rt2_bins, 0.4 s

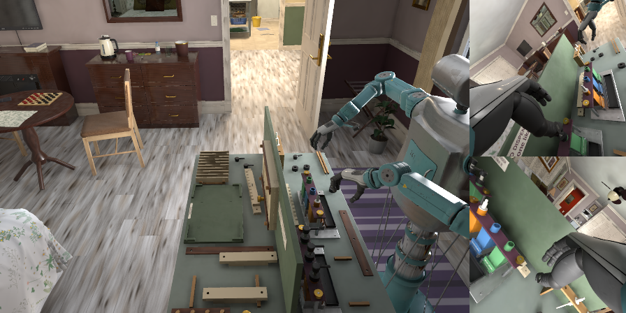R 410 -325 239, 21 5 -98, 94 26 21, 26, tips 15 26 124, 21 67 125, 4 67 125. L 441 156 338, 13 -17 -98, -63 75 -21, 49, tips 15 -15 124, 21 -79 125, 4 -79 125. Base. Camera 809 1025 1050, 1 -84 -54, -100 0 -2

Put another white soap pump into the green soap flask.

0 128 128 128 128 128 128 186 128 128 128 128 128 128 128 128 128 128 128 128 128 128 128 125 128 128 128 128 128 128 128 128 128 125 61 128
